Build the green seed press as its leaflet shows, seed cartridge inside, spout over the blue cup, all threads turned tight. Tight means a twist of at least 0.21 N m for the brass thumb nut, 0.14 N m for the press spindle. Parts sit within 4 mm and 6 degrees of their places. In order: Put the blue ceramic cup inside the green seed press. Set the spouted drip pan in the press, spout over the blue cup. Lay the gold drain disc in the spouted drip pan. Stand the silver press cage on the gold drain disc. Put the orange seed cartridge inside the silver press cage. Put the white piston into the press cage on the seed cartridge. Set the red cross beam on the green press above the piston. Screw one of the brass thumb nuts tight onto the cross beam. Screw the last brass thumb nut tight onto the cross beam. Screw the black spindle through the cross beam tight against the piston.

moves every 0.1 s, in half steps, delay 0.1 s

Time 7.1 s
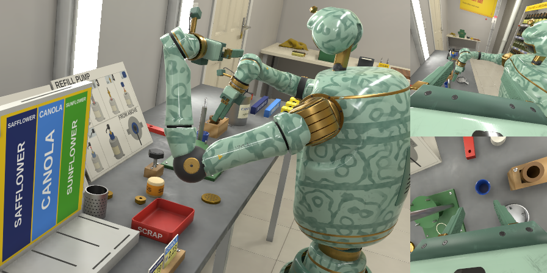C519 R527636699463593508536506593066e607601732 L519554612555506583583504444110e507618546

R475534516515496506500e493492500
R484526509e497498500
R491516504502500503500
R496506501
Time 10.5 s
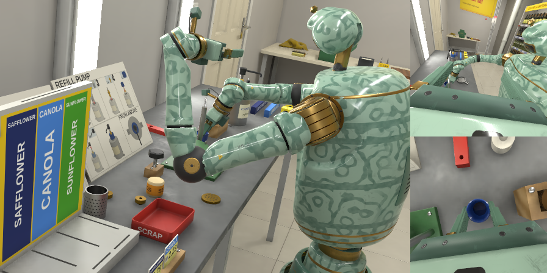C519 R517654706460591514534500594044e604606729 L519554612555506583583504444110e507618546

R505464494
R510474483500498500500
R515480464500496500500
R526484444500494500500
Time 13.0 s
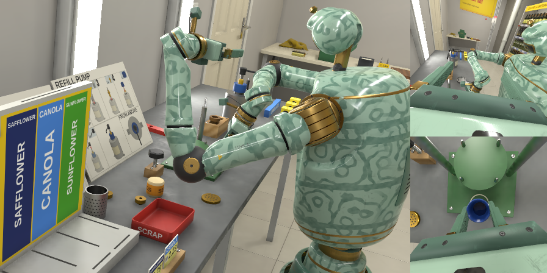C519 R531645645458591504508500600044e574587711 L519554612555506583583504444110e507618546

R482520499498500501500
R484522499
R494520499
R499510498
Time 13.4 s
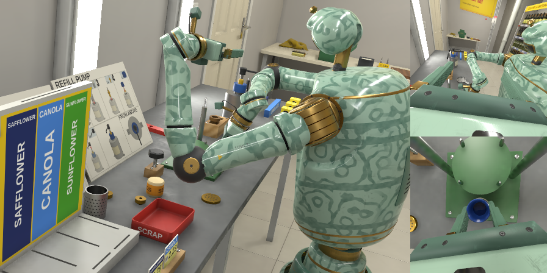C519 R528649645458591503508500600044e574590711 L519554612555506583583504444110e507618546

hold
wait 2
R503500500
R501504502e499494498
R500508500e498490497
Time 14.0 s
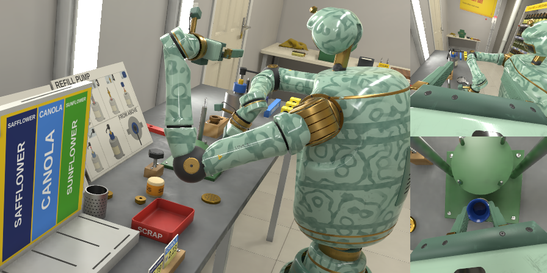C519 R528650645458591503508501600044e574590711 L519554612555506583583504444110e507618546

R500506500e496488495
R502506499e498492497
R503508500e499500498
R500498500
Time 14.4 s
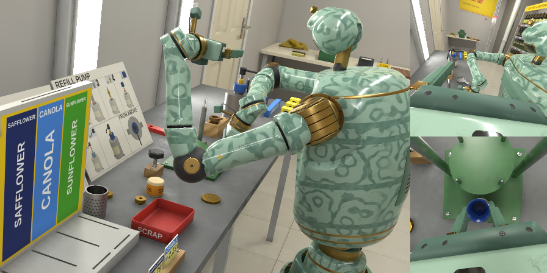C519 R527651645457590503508500600044e573588710 L519554612555506583583504444110e507618546

R501498502
hold
hold
hold
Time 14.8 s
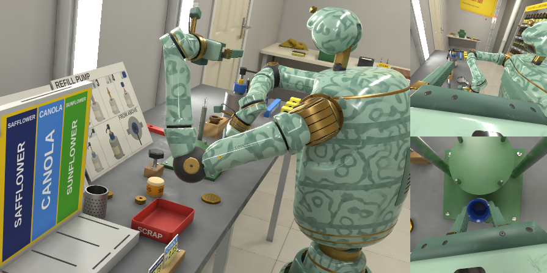C519 R528651645458591503508501600043e573588710 L519554612555506583583504444110e507618546

R502500499
R502500499501500502526
hold
R502500499500500500500
hold
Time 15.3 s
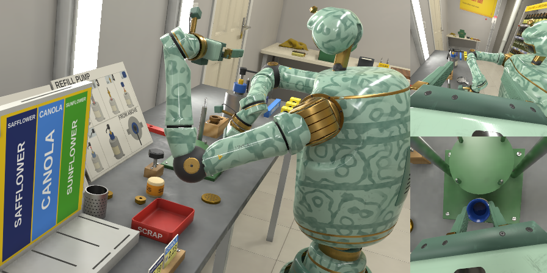C519 R528651645457590504508500600043e573588710 L519554612555506583583504444110e507618546

hold
hold
hold
hold
R510482500
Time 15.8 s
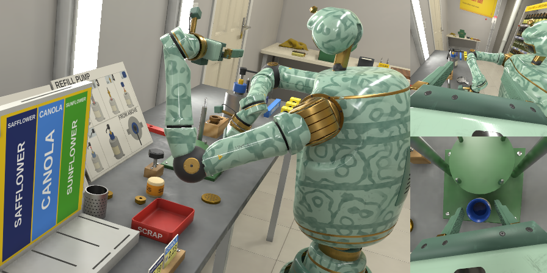C519 R528651645457590503508500600069e573588710 L519554612555506583583504444110e507618546

R517464500
R521458502500502500500
R523466508502504499500
R528472524500510497500
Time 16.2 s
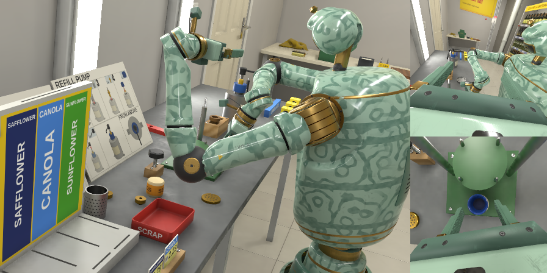C519 R532644645457590504510500600069e574583712 L519554612555506583583504444110e507618546

R534480542499518496493
R544486562498530494500
R550492577498540491492
R553500585497548490500
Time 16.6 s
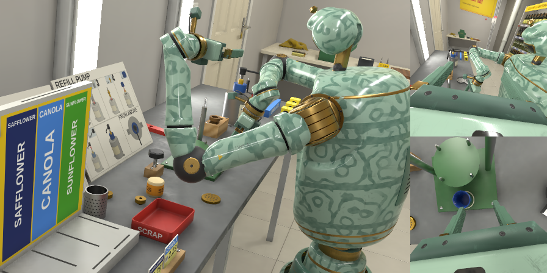C519 R541641658463592511530501595054e582581720 L519554612555506583583504444110e507618546

R554504590497552490491
R554508590497554490500
R552510591494556489500
R551508589493554490500
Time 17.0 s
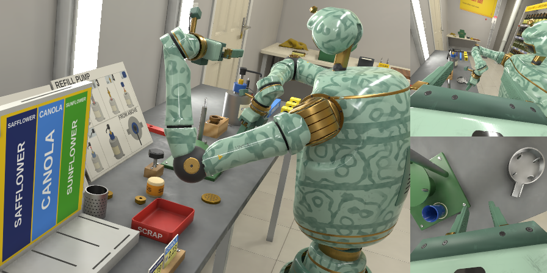C519 R552642677476595520565501576045e598582730 L519554612555506583583504444110e507618546

R548506581494548492500
R541508572495538494500
R534510559496528495500
R523512545499518498500
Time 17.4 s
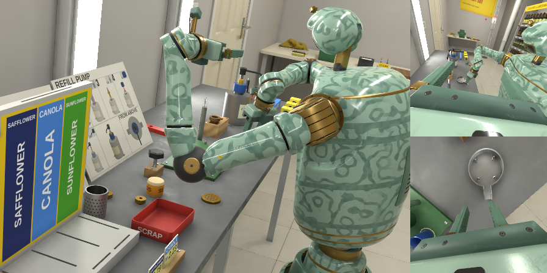C519 R561644693486597520584500555045e615584736 L519554612555506583583504444110e507618546

R514512532499512498500
R506516518
R500518507
R500514503
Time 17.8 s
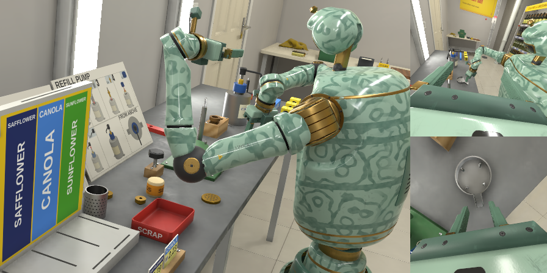C519 R563648697488597520586500550045e619586737 L519554612555506583583504444110e507618546

R500508500
R500502500
hold
hold
hold
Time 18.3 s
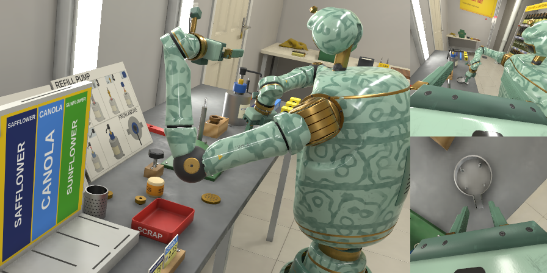C519 R563649698488597521586500550045e619586737 L519554612555506583583504444110e507618546

hold
R497516502500504500500
R495530506500506500500
R493538508500506500500
R493536508
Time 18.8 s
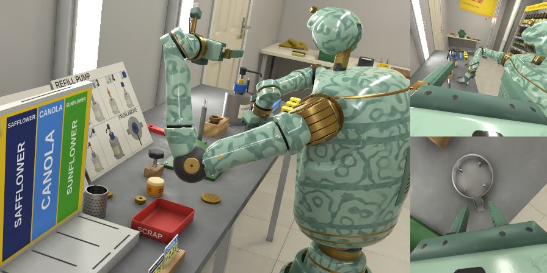C519 R561654699489597521588500547045e618589737 L519554612555506583583504444110e507618546

R496528505
R500518503
R500508503501500502500
hold
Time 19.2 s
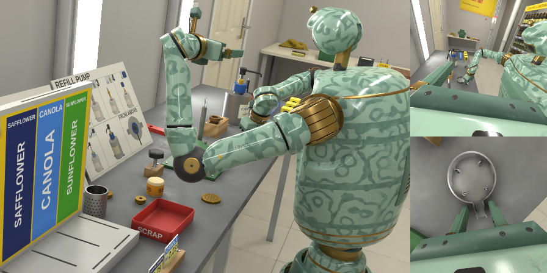C519 R561659700489597521588500547045e618592737 L519554612555506583583504444110e507618546

R502500499
R502500499500500500467
hold
hold
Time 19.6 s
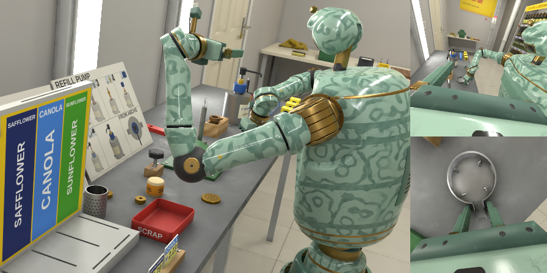C519 R561659700489597522588500547022e618592737 L519554612555506583583504444110e507618546

hold
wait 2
R500482500
R500464497e498476501
R497462490500496500500
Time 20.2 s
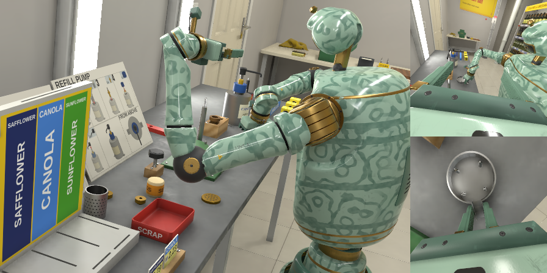C519 R561655700489597521588500547022e618589737 L519554612555506583583504444110e507618546

R496468478500492500500
R490470460500486500500
R486468441500480500500
R480466420500470500500
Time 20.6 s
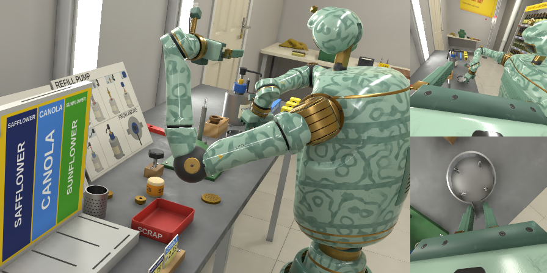C519 R559649692487597520583500555022e611586736 L519554612555506583583504444110e508618546

R475466406500460500500
R473466403500456500500
R472466401500454500500
R470466403500454500500
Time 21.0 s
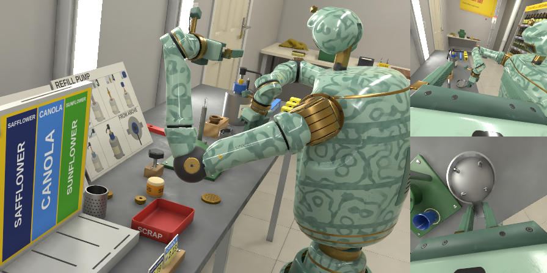C519 R552642671482597515562499579022e593583728 L519554612555506583583504444110e508618546

R467468405498456501500
R458470414498464501500
R452476421498470501500
R448484434498482501500
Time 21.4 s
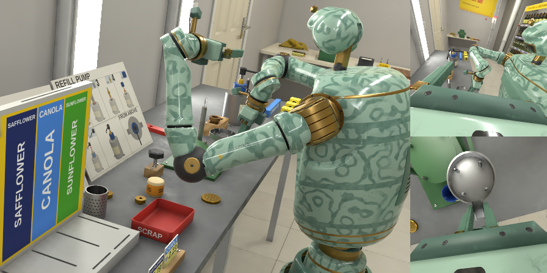C519 R544636652478597509538500593022e578579716 L519554612555506583583504444110e508618546

R450492450500492503500
R464496465
R478498477
R488498487
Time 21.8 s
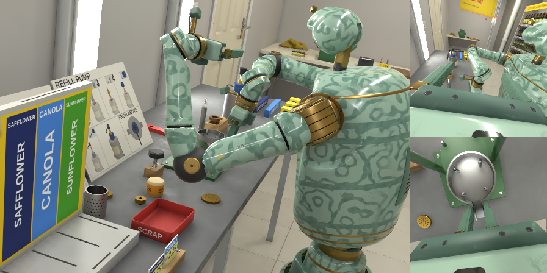C519 R535635644477597508534500594022e571578707 L519554612555506583583504444110e508618546

R492498493500500500500
hold
hold
hold
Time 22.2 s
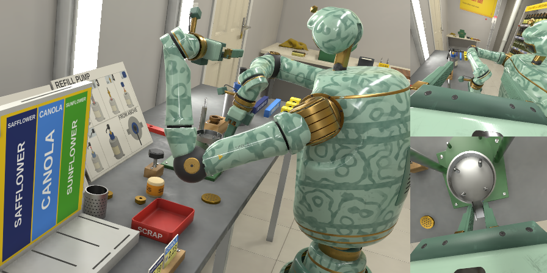C519 R534635643478597508534500594022e570578706 L519554612555506583583504444110e508618546

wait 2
R480502507
R460504513
R450506517500500503500
R453508517500502503500
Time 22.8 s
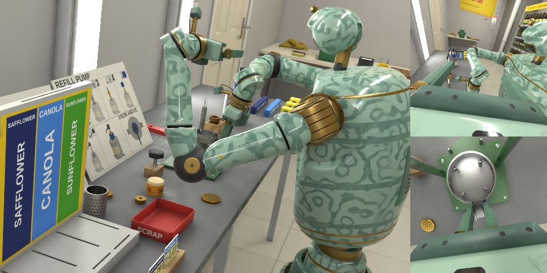C519 R529636645478597508534500594022e570579706 L519554612555506583583504444110e508618546

R465510513
R479512505
R491508502
hold
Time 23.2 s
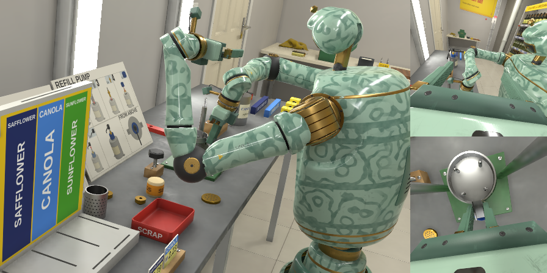C519 R522638647477597508535500594022e569581706 L519554612555506583583504444110e508618546

hold
hold
R502500499
R502504499
R502508499
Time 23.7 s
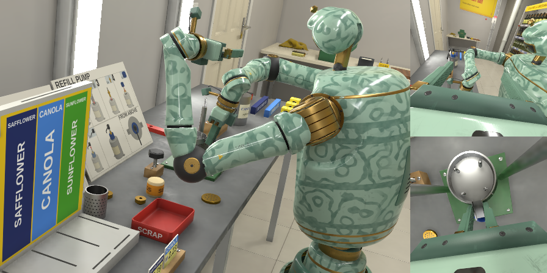C519 R522639647477597508535500594022e569581706 L519554612555506583583504444110e508618546

R502508499
R502508499
R500510500
R500510500
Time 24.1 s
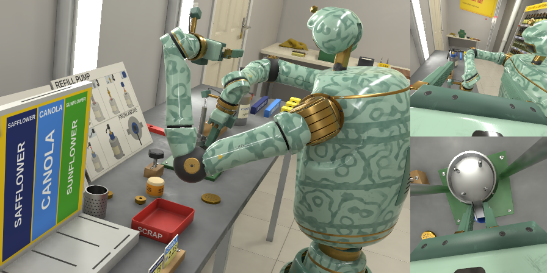C519 R522641647477597508535500594022e569582705 L519554612555506583583504444110e508618546

R502508499
R502508499
R502508499
R502498499
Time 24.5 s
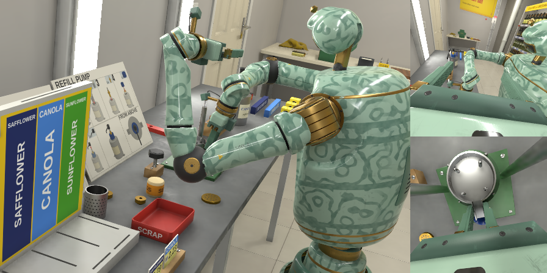C519 R522643647477597508535500594022e569583705 L519554612555506583583504444110e508618546

hold
R500498500
hold
hold
hold
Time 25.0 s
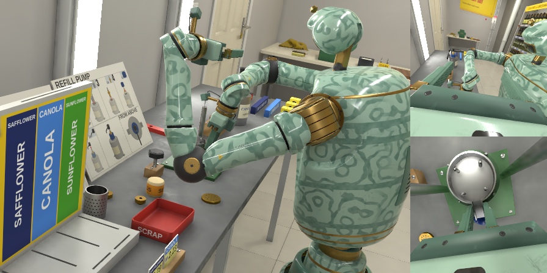C519 R522643647477597508535500594022e569583705 L519554612555506583583504444110e508618546

R500498500500500500524
hold
R503500500
R503500500
hold
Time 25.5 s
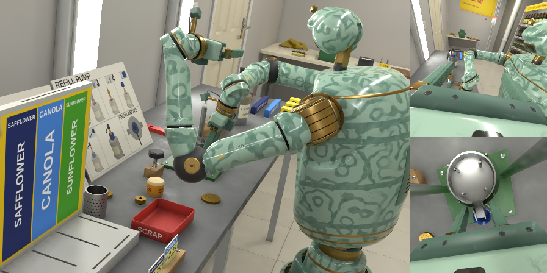C519 R522643647477597508535500594046e569583706 L519554612555506583583504444110e508618546

hold
E504500
E524500
E552500
E577500
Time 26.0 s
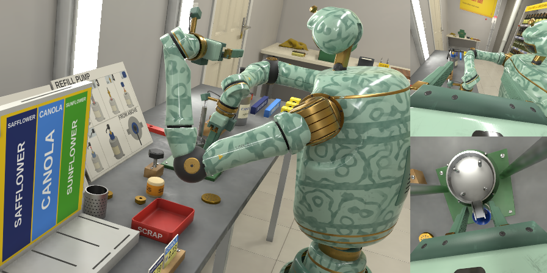C519 R522643647477597508535500594046e569583706 L519554612555506583583504444110e508618546

E584500
E567500
hold
hold
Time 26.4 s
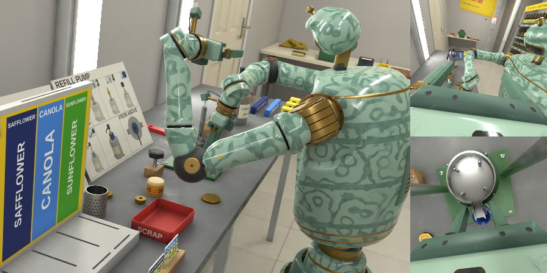C519 R522643647477597508535500594046e569583706 L519554612555506583583504444110e508618546

hold
hold
hold
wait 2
R506482499 L484502512
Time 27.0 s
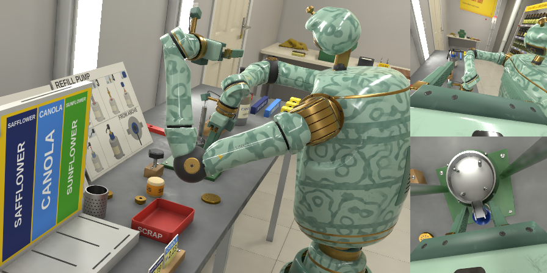C519 R522643647477597508535500594046e569583706 L519554612555506583583504444110e508618546

R509464496 L465504527
R509462494500498502500 L445510536500502498500
R509470487500494502500 L433520537498502499497
R509480469500484502500 L427534522
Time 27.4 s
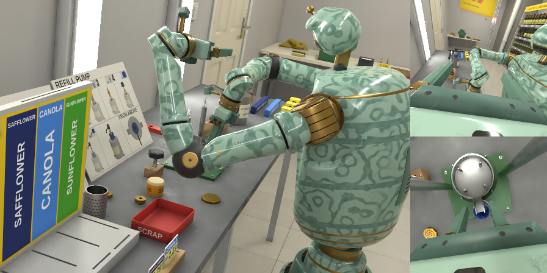C519 R524636646476597508533501594046e569579706 L508557619557506582582503443109e506615548

R508486449501472506509 L429546503500500500492
R509494424502456510500 L431558477500500498500
R509504409501442514514 L438566457498500499494e510508463
R507514402500430516500 L447570441e514510454
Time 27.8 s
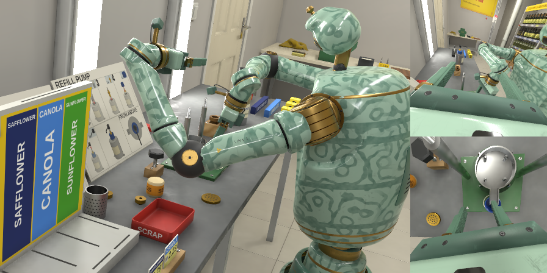C519 R525635631468595501503500600065e565578699 L493569615557506582582502443095e507615542

R506520398496424517511 L456570435498500500494e516508447
R507528400494422518500 L463568431e515504443
R511534401492422516500 L466566428498500500496e517502442
R513530400489426515500 L472556435496490501500e522506445
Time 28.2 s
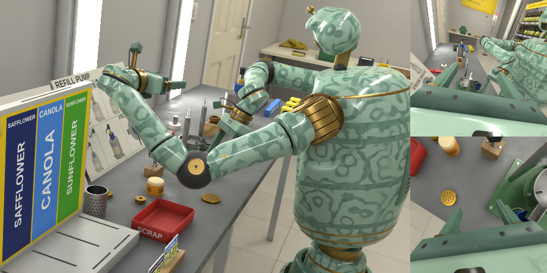C519 R526641609463590478448500586076e561585692 L483584601557507582582501443085e510617530

R514526404489436513500 L477546446493478504500
R510526420490450509500 L480540458487464507500
R504528437491464504500 L477538464483454508495
R499526461495482503500 L476532469481448507500
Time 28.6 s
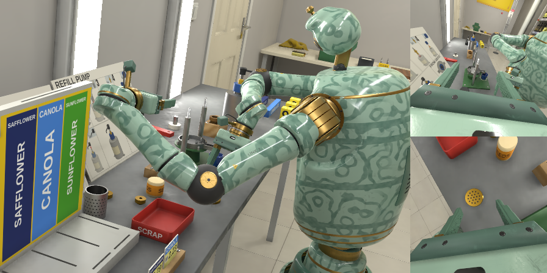C519 R528647592469586459420500560076e560593685 L478594591535515593594501465080e519621518

R497522480497494503500 L477530471481446505500e555530454
R496516491498498500500 L478526470480444503500e553528463
R497510497 L478526470480444501496e552524467
L480526470479444499500e548520470
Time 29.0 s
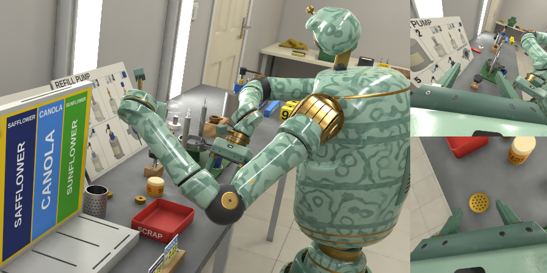C519 R527651589470585456418500557076e559596683 L472600584494530595600501506076e530626509

R500500500 L480526470481444496500
L480524470483446496500
L482524467482446494500
L484524467484444492500e522498482
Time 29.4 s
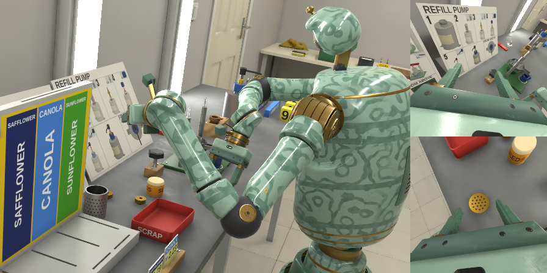C519 R527651589470585456418500557076e559596683 L468606577459543580589501546076e538629503

L485524464483444490500e513494485
L485524464485444487500
L487524464486444485500
L487522464488444484500e488454474
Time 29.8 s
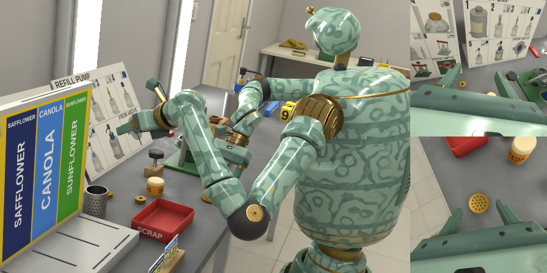C519 R527651589470585456418500557076e559596683 L465611569435556552563500578076e540626500

L489524464490442484500e482424461
L491526463491442481500e473396457
L493526463493446481500e469382464
L495520468496454484500e469398483
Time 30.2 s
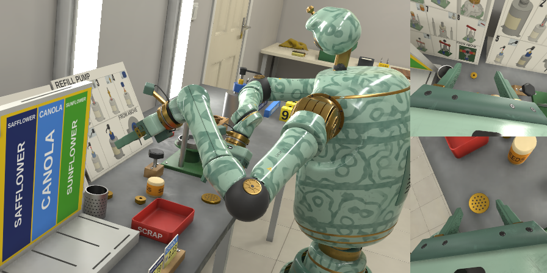C519 R527651589470585456418500557076e559596683 L462617562428567519526500597076e534606492

L496516474497464488500e476432495
L496514476500468490500e478444503
L499516478500468490500e479448505
L499516478500470490500e480456509
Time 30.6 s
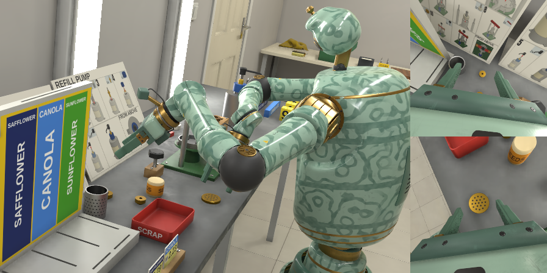C519 R527651589470585456418500557076e559596683 L461620557431573500500500600076e529592492

L499516478502472489500e482470512
L499516480502472489500e482478512
L496522476501466487500e478480518
L495530472503456485500e473486523
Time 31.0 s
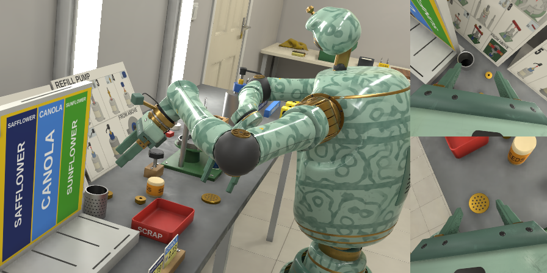C519 R527651589470585456418500557076e559596682 L460624552439578486477499597076e526587494

L493534471505454485500e473494525
L492536473505458486500e476502522
L491532480504468491500
L491526488501484496500
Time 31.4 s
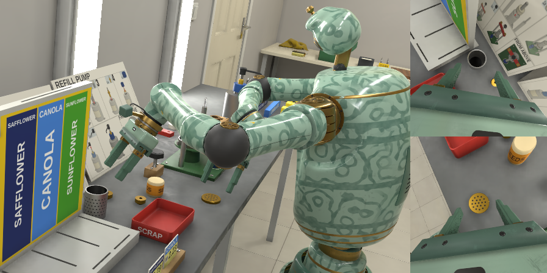C519 R527651589470585456418500557076e559596683 L458632546454584473449500586076e521587499

L492520492501494498500
R502498500 L495512495
L498504499500498500500
L500500500
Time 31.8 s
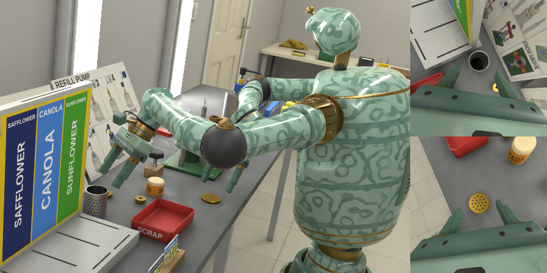C519 R527651589470585456418500557076e559596683 L456635545456585472446500584076e520588500

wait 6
L502498500
hold
hold
R496512493 L502498500
R493524487
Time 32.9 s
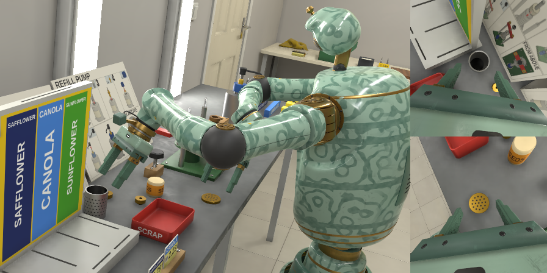C519 R527651589470585456418500557076e559597682 L457635545456585471446500584076e520588500

R490530486
R492530485
R493522487
R494514491
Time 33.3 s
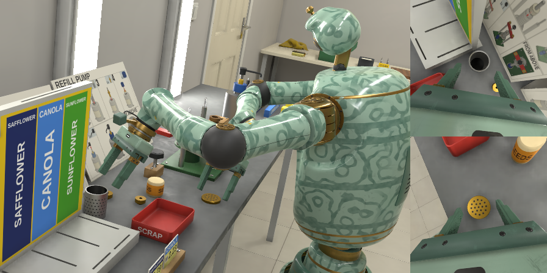C519 R525657585470585456418500557076e559601678 L457635545456585471446500584076e520588500

hold
R500502500
hold
R502500500500500500470
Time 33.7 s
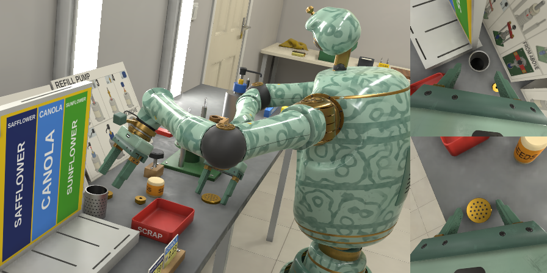C519 R524659585470585456418500557076e559601678 L457635545456585471446500584076e520588500

hold
hold
hold
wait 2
R500484500 L492508494
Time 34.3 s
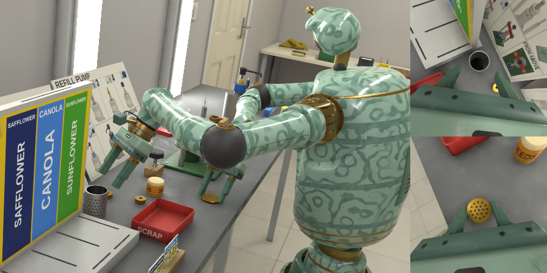C519 R524659585470585456418500557055e559601678 L457635545456585471446500584076e520588500

R500468500 L485520489
R498464507500502500500 L482530486
R496470519500508500500 L482532486
R491472541500518500500 L483530488
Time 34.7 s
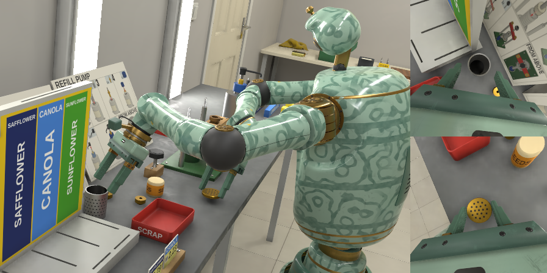C519 R524653586469585457419500558055e559598680 L453640543456585471446500584076e520589500

R486470561500528500500 L486528491
R481468583500542502500 L490522492
R480464597500556502500 L492514494
R481460601500566500500 L497506497
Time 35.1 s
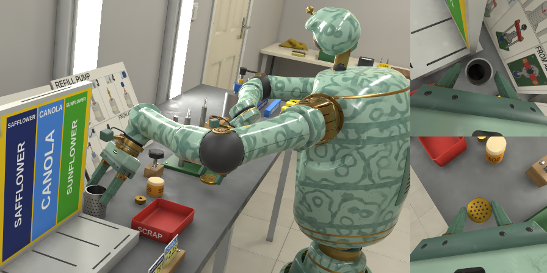C519 R521647601459585466436500577055e562593690 L450646541456585471446500584076e520591500

R482456605500572500500 L502502500500500500470
R484454605502574500500 L502500500
R486454604502574500500e509430522
R486456604502570500500e513428521
